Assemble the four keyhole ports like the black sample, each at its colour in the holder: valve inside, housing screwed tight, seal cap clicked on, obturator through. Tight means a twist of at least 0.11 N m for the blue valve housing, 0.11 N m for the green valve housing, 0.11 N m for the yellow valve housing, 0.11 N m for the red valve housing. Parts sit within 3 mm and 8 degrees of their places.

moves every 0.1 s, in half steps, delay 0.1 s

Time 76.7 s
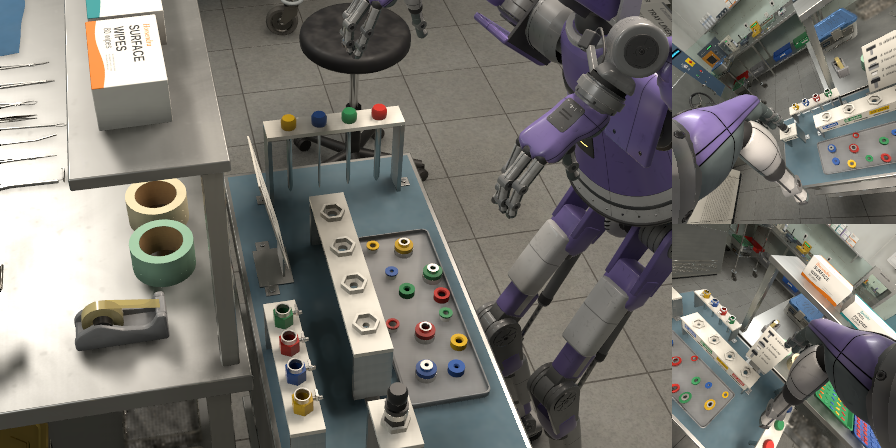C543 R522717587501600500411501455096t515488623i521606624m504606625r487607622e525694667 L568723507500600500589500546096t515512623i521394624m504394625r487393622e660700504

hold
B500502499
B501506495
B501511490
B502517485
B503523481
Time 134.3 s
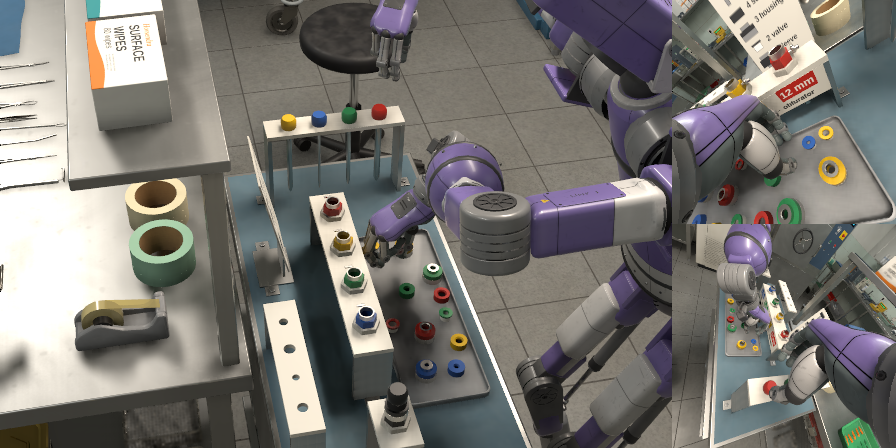C543 R528751622500600500460500408040t515519625i524574625m506574625r490540566e587733688 L524807562501600500588499548026t515474624i524433625m506432625r490459565e552737506

L487500528498438500500e493542571
L492502515498462500500e499540540
hold
hold
L500500500500500502500
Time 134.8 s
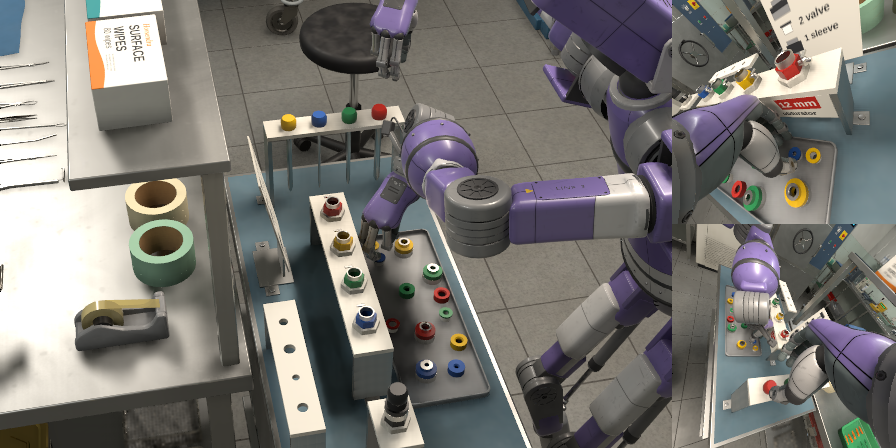C543 R528751622500600500460500408040t515519625i524574625m506574625r490540566e587733688 L521807567501600500562500578028t515475625i524432626m506431625r490460566e552744516

hold
hold
L500514500e504522498
L500526500e506540497
L502532500e506540497
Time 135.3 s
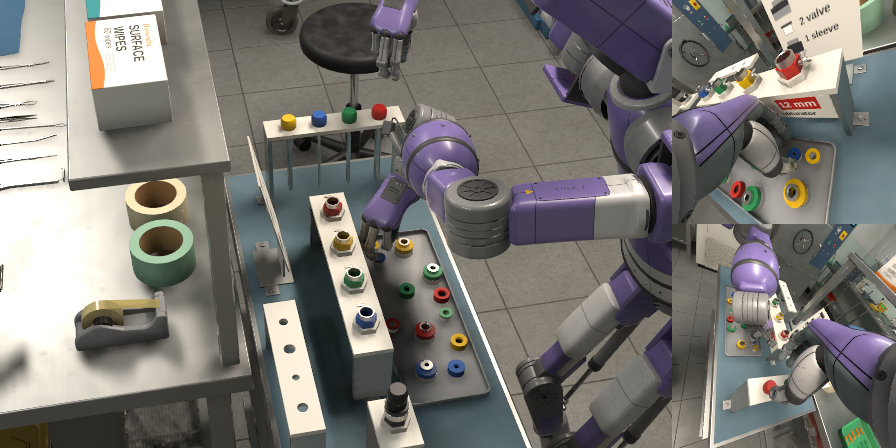C543 R528751622500600500460500408040t515519625i524574625m506574625r490540566e587732688 L521809568500600500562500578028t515475625i524432626m506431625r490460566e552748516

L500528500e506532497
L500516500
hold
hold
Lt500494500i500506500m500505500
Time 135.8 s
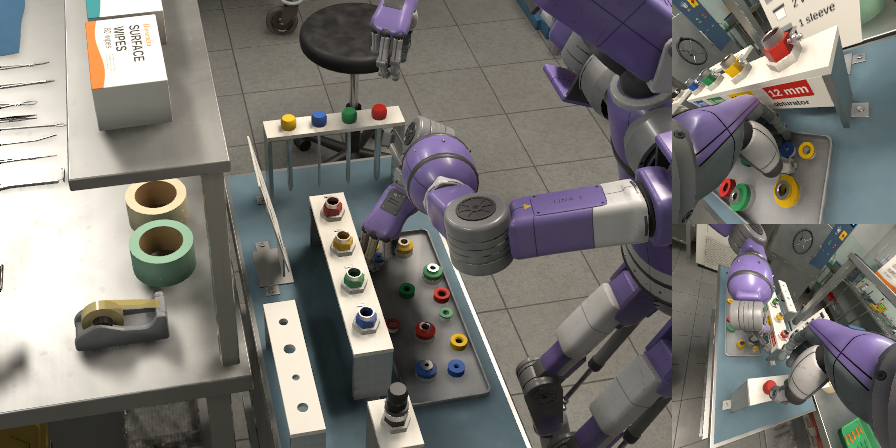C543 R528751622500600500460500408040t515519625i524574625m506574625r490540566e587732688 L521814567500600500562500578028t515475625i524432626m506431625r490460566e553753516

hold
Lt500494500i500507500m500505500
Lt500495500i500507500m500505500
Lt500500499i500502500m500505500
Lt500500499i500501499m500503499
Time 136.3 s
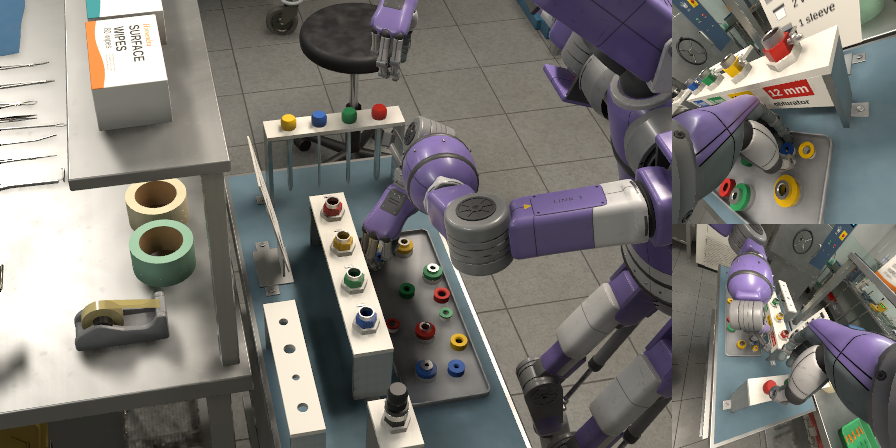C543 R528751622500600500460500408040t515519625i524574625m506574625r490540566e587732688 L521814567500600500562500578017t515470625i524438627m506438626r490460566e553753516

Lt500493498i499504498r500500499
Lm500500499r500500497
L500488500
L500468500m500502499r500500497
L500442498t501494499r500499498
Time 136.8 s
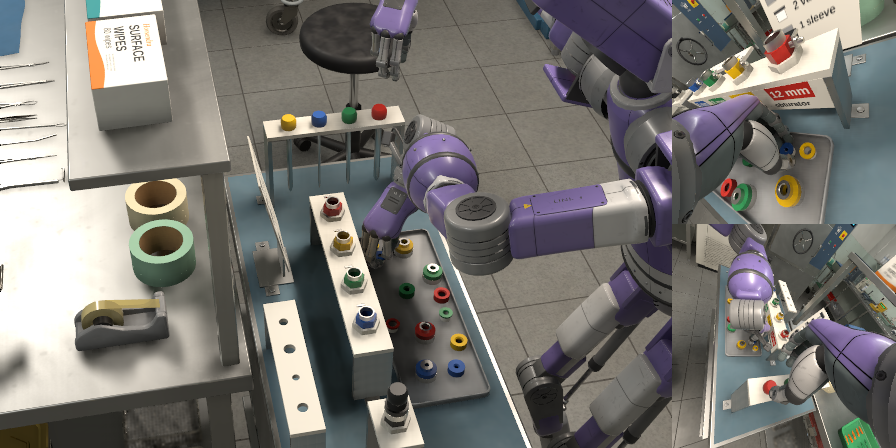C543 R528751622500600500460500408040t515519625i524574625m506574625r490540566e587732688 L521811568500600500562500578016t515469624i524439626m506438625r490460563e553751515

L499422494500502500500r500499498e493444489
L496412484500504500500e494410481
L494410468500506500500e500386468
L493420444500508498500e512382450
L490438423500512498500e523406427
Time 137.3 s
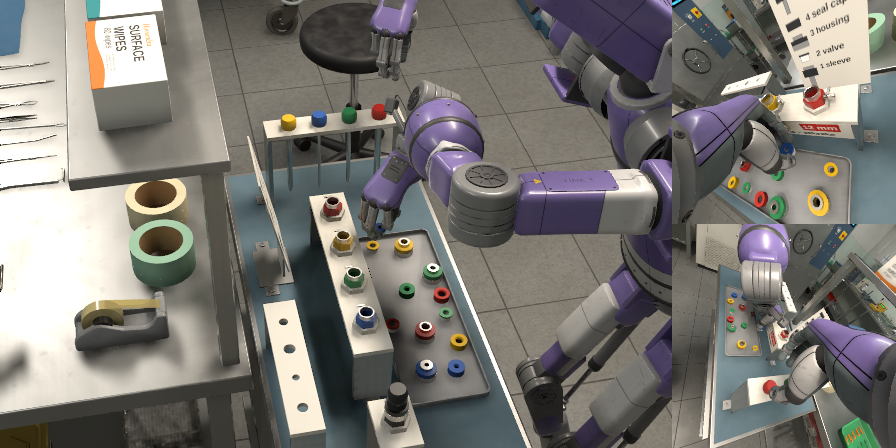C543 R528751622500600500460500408040t515519625i524574625m506574625r490540566e587733688 L520789561500600500566500575016t515469625i524439626m506438625r490459561e553728508

L486452407500514498500e531440409
L485466397500516500500e539466394
L485472395500518500500
L487476393500518498500
L485474393500518500500
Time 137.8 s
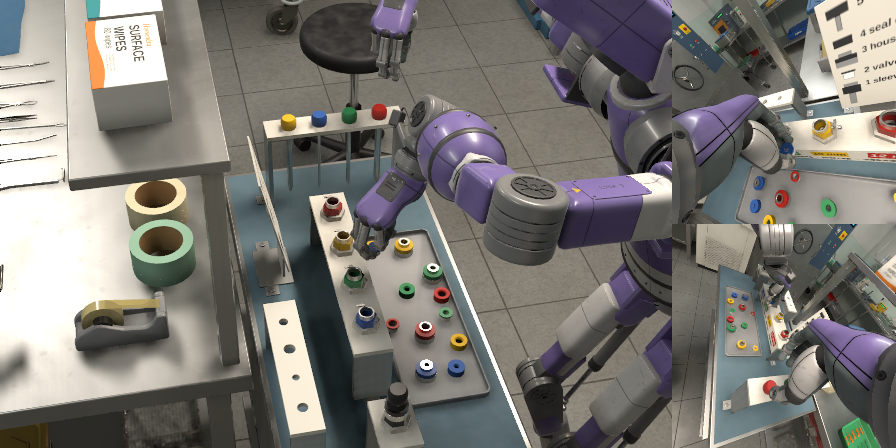C543 R528751622500600500460500408040t515519625i524574625m506574625r490540566e587733688 L517780534500600500576499565016t515469625i524439626m506438625r490459561e564719481

L485474393500518500500
L485478397498516500500
L486488403498516500500
L489502429500512500500
L495518462
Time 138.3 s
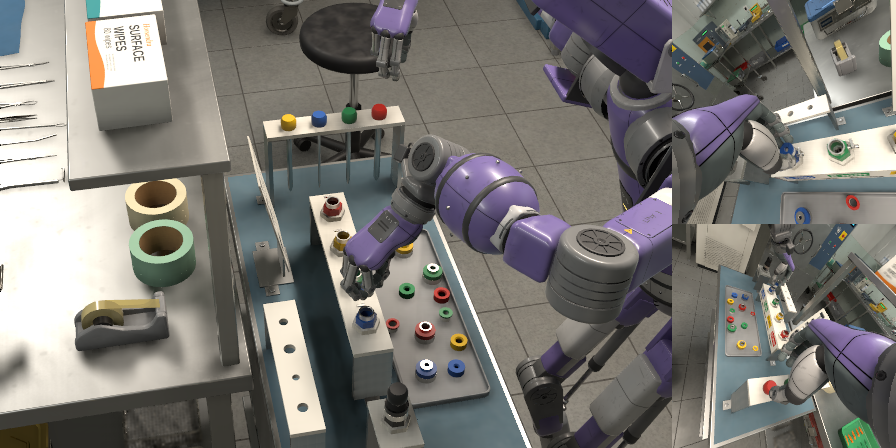C543 R528751622500600500460500408040t515519625i524574625m506574625r490540566e587733688 L513776509501600500585499553016t515469625i524439626m506438625r490459561e579721461

L499522488
hold
hold
hold
L500506500
L500512500
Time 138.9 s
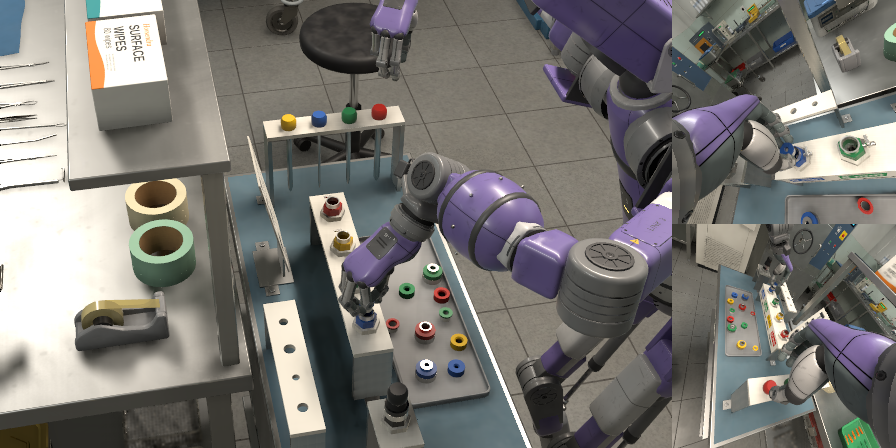C543 R528751622500600500460500408040t515519625i524574625m506574625r490540566e587733688 L513778507500600500585500553016t515469625i524439626m506438625r490459561e580723460

L500514502
L500514502
L500512500500502500500
L500510500
hold
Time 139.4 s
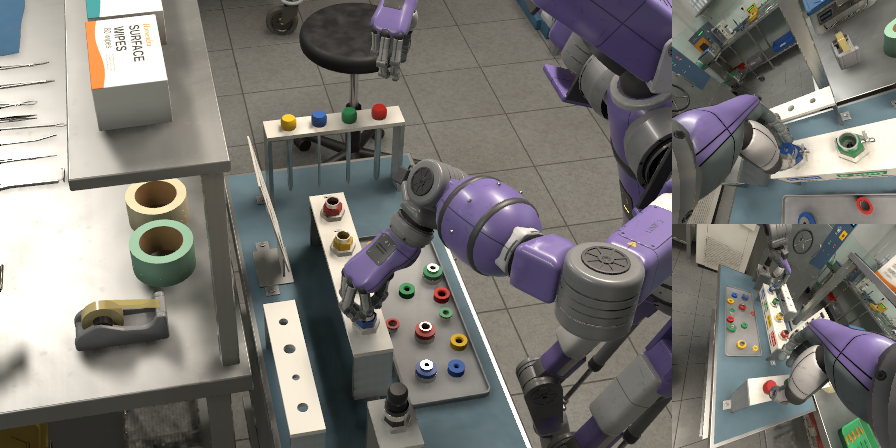C543 R528751622500600500460500408040t515519625i524574625m506574625r490540566e587733688 L513782507500600500585500552016t515469625i524439626m506438625r490459561e580724460

L500502500
hold
Lt502494498r500500499
Rt500504500i500497500m500497500 Lt502495499i500503500
Rt500506500i500495500m500495500 Lt500498500i500501500m500501500r500499500
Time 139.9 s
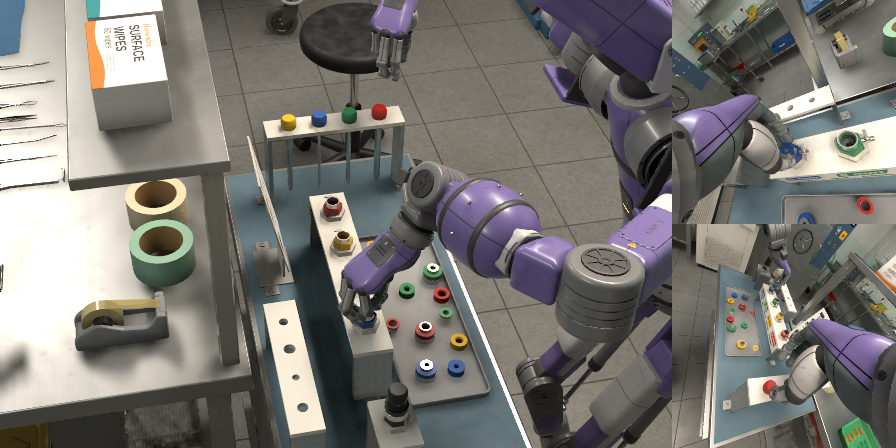C543 R528751622500600500460500408039t515520625i524574625m506573625r490540566e587733688 L513782507500600500585500552016t516469625i524438626m506438625r490459561e580724460

Lt499501500i500499500m500499500r500500501
Ri500499500m500498500 Lt499501500m500498500
Rt501513497i499494499m500494498r500500498 Lt500502500i500498500m500498500
Rt500503500i500498500m500498500r500501500 Lt500503500i500497500m500497500
Rt500498500i500499500m501500500r500500501 Lt500505500i500494500m500494500
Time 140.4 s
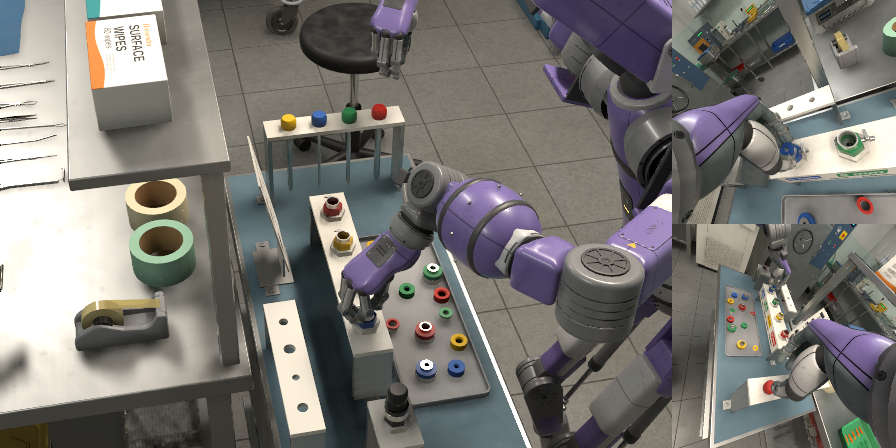C543 R528751622500600500460500408019t515532623i523567625m506566624r490540565e587733688 L513782507500600500585500552021t515472625i524436626m506436625r490459562e580725460

Rm500502501r500500501 Lt500510500i500489500m500489500r500501502
Lm500492500r500501503
Rm500501500 Lt500505499m500495500r500500504
hold
hold
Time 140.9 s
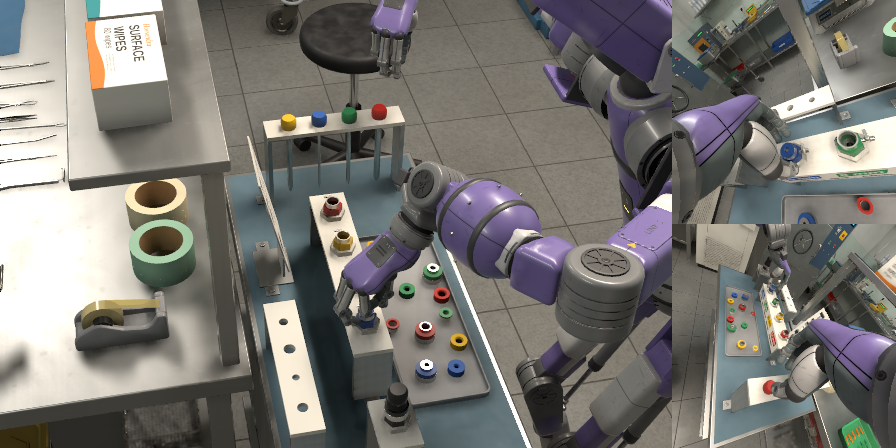C543 R528751622500600500460500408028t515525624i524568625m506568625r490540566e587733688 L513782507500600500585500552040t515481624i524425626m506426625r490460565e580725460

R501502496 L502498500i499500499
R504512481500502500500 L509484493500506500500
R509526461500504500500 L520468483500516500500
R514540436500504500500 L542460463500536500500e580488446
R518552417500506500500 L564456446500552500500
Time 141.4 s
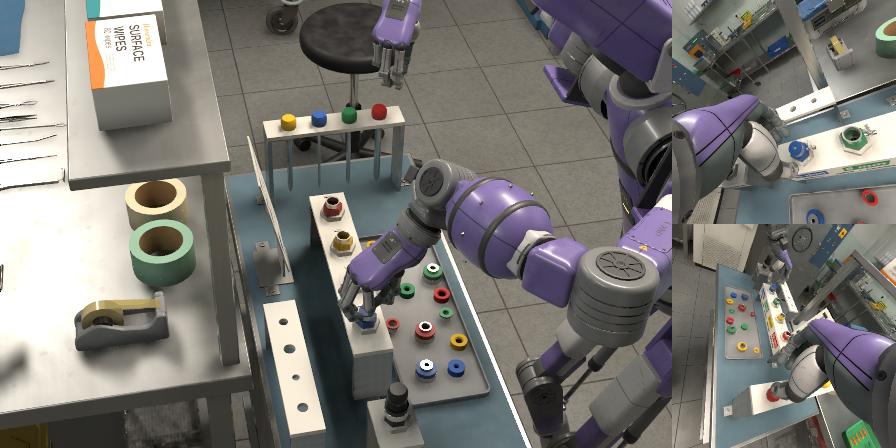C543 R530757614501600500458500409028t515525624i524568625m506569625r490540566e585733687 L518777504500600500592500540040t515481624i523425625m506426625r490459566e588723454

R521556409500508500500 L575454438500560500500
R521556409500508502500 L577454438502562500500
R521558409498508502500 L575454438502562500500
R521560407498508500500e435490466 L575454438500564500500
R521560407498508500500e425490451 L575454438500564500500
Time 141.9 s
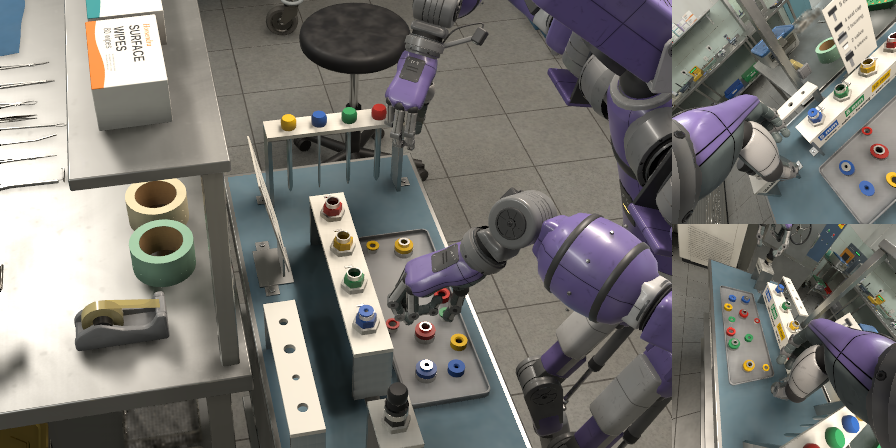C543 R535772589501600500451501413028t515525624i524568625m506569625r490540566e571731681 L538764487500600500599500484040t515481624i523425625m506426625r490459566e623729442

R519556409500508500500e418500442 L573454437500562498500
R521558409500508500500e415508432 L575452436500562498500
R519558409498508500500 L571456441502560498500
R521560407498508500500 L557464453502548498500
R521560407500508500500 L538476467500534498500
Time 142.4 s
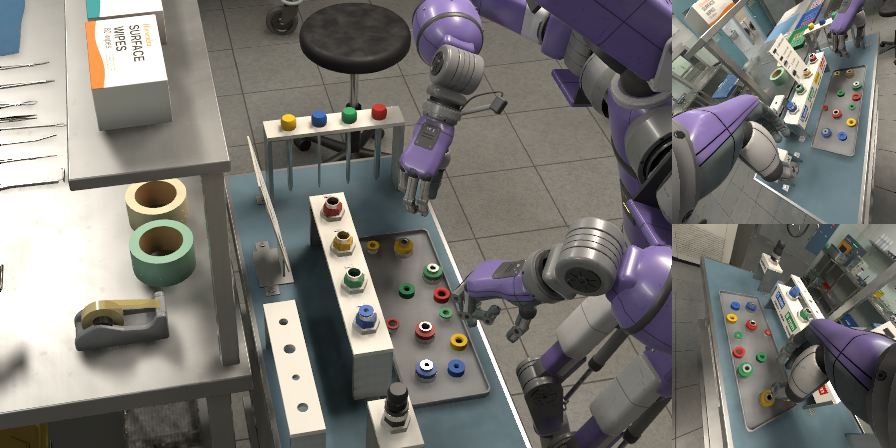C543 R541788565501600500445501416028t515525624i524568625m506569625r490540566e549734661 L556753472499600500578501437040t515481624i523425625m506426625r490459566e640734442

R519558409500510502500e432538394 L520488483500518498500
R519558409498510502500e446542390 L507496495
R519558409498508500500e458546390
R517554413498506500500
R514546434500506502500
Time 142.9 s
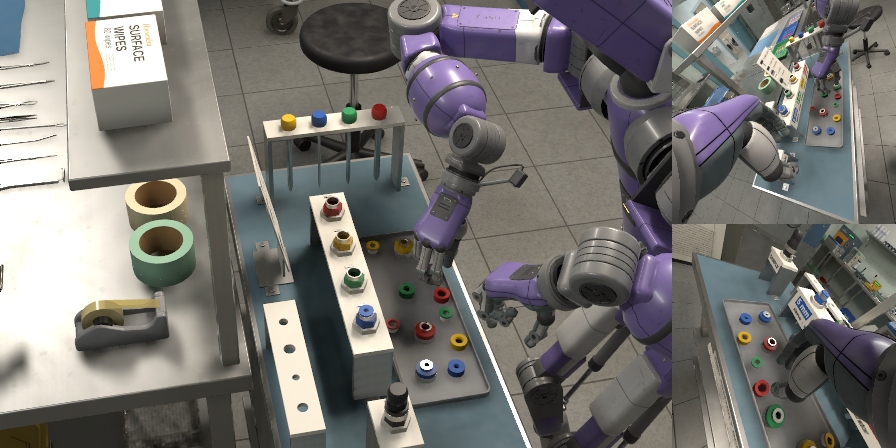C543 R546803541501600500439501421028t515525624i524568625m506569625r490540566e535746632 L559752470500600500572500431040t515481624i523425625m506426625r490459566e640735442

R511532456
R505518479
hold
hold
hold
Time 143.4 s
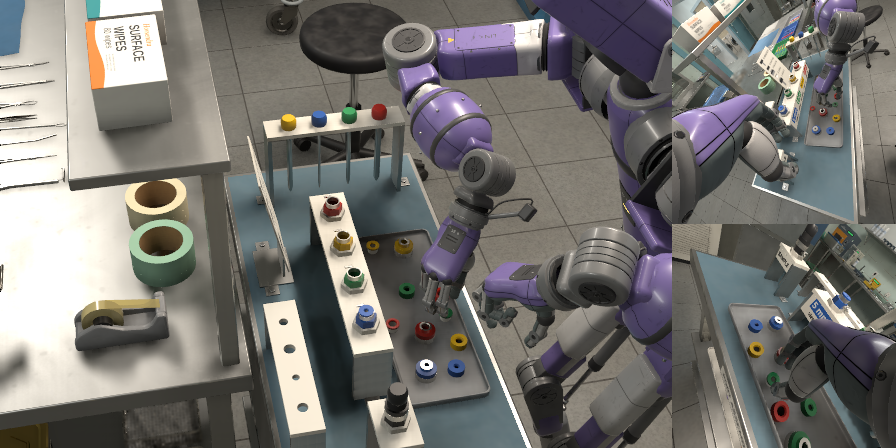C543 R547808535500600500438500422028t515525624i524568625m506569625r490540566e535750624 L559751470500600500572500431040t515481624i523425625m506426625r490459566e640735442

R498512502
R498524502500502498500
R498530502
R500526502
R500516502
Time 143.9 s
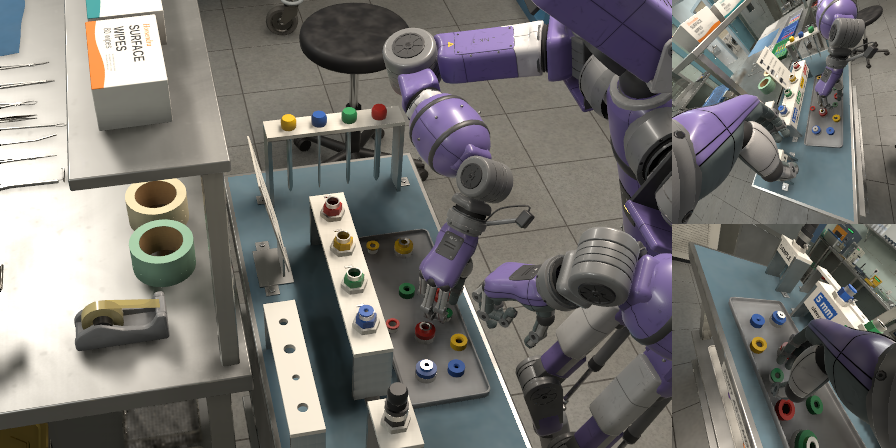C543 R547813535501600500437501422028t515525624i524568625m506569625r490540566e536754625 L559752470500600500572500431040t515481624i523425625m506426625r490459566e640735442

hold
R500502500
hold
Rt500502500i500498500m500498500
Rt500504500i500496500m500496500
Rt500504500i500496500
Rt500504500i500496500m500496500
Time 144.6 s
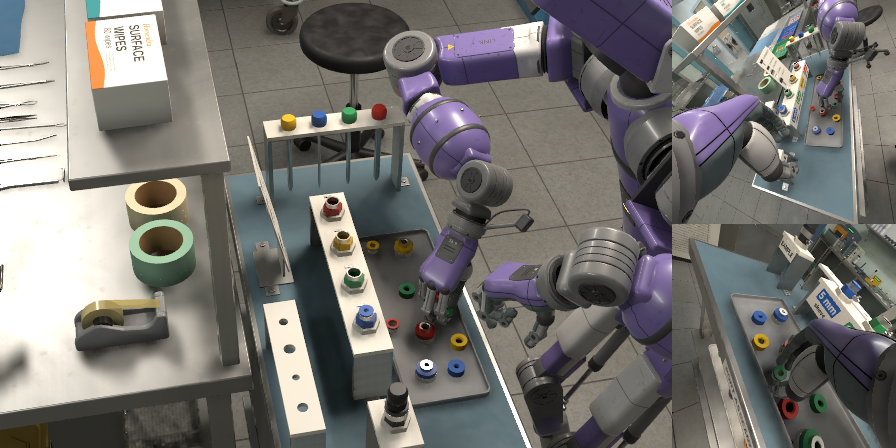C543 R547814536501600500437501422022t515528624i524565625m506565625r490540566e536754625 L559752470500600500572500431040t515481624i523425625m506426625r490459566e640735442

Rt500504500i500496500m500496500
Ri500495500m500496500
Rt500499500i500501500m500496500
Ri500501500m500498500
Rt501505498i499497499r500500499
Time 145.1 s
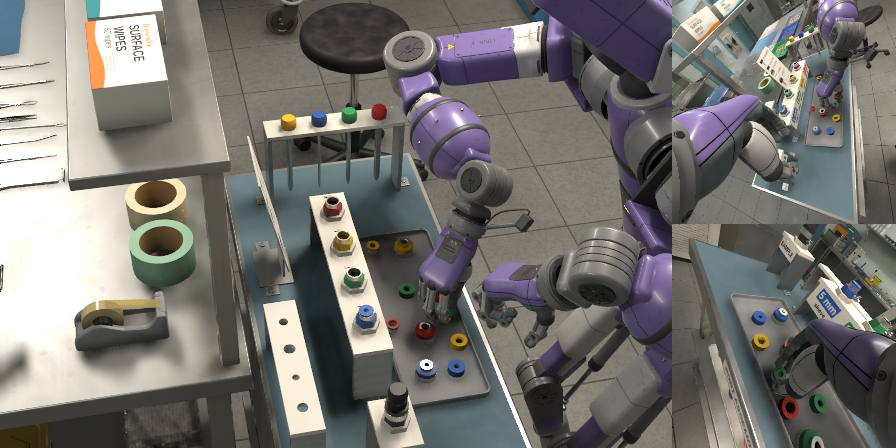C543 R547814535501600500437501422019t515528625i524564626m506561625r490540566e536754625 L559752470500600500572500431040t515481624i523425625m506426625r490459566e640735442

Rt501507498m500500499r500500497
R500496500t500505499
R498478500m500499499r500500497e496480500
R496458499i500496499r500501498e492464501
R486436498r500501498e492452503
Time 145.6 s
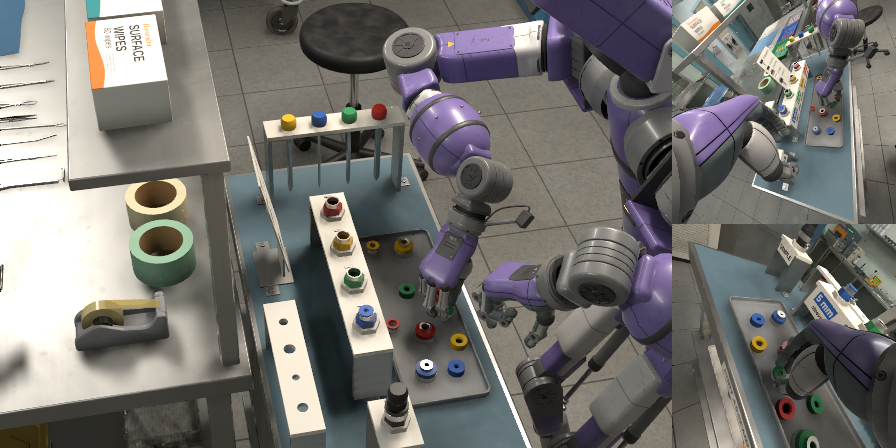C543 R547809535501600500437500422016t515530624i524563626m507561625r490540562e535750625 L559751470500600500572500431040t515481624i523425625m506426625r490459566e640735442

R473422495e493442507
R453420492
R436424488
R424434485
R417440484
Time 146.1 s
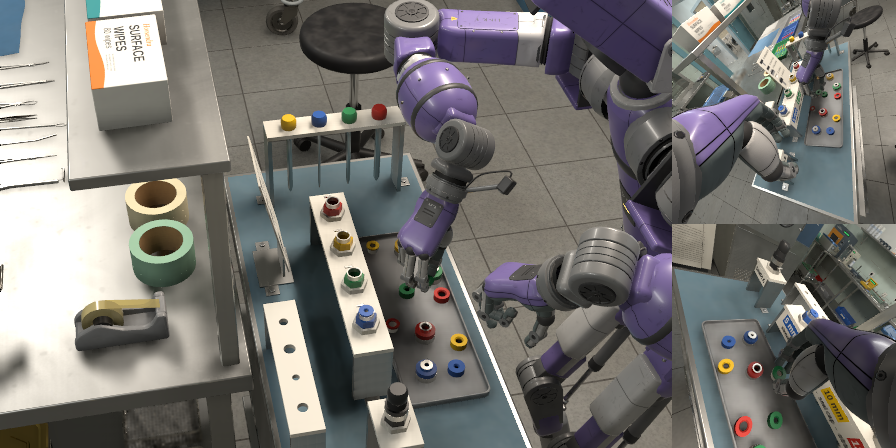C543 R533789533501600500437501422016t514530624i524563626m507560624r490541561e534737627 L559751470500600500572500431040t515481624i523425625m506426625r490459566e640735442

R411442485
R413444485e500466486
R417450484
R428464487
R453492492
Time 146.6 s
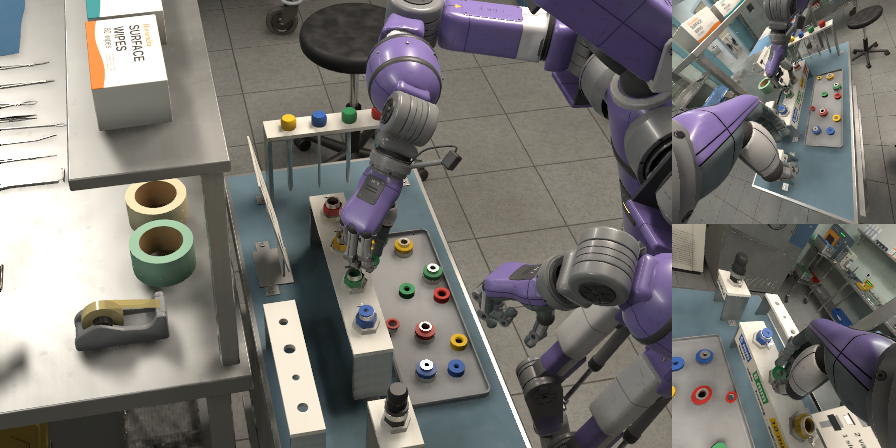C543 R511776529501600500437501422016t514530624i524563626m507560624r490541561e534730623 L559752470500600500572500431040t515481624i523425625m506426625r490459566e640735442

R481516496498500502500t502504499r500500499
R496518500
hold
R500500500
hold
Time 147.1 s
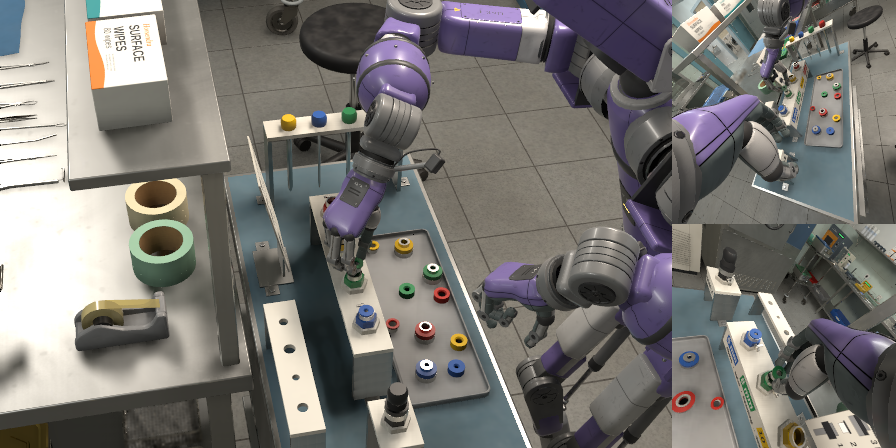C543 R509778528500600500437500422016t515530624i524563626m506560624r490541560e534732623 L559751470500600500572500431040t515481624i523425625m506426625r490459566e640735442

R500502500
R498506500
R498512502
R498514502
R500516500
R500514500
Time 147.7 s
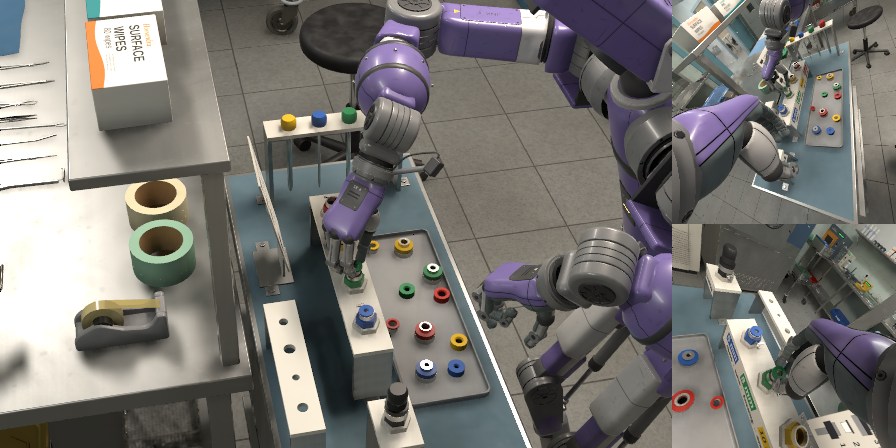C543 R508781529500600500437500422016t515530624i524563626m507560624r490541560e534733623 L559752470500600500572500431040t515481624i523425625m506426625r490459566e640735442

R500510500
R500506500
hold
hold
hold
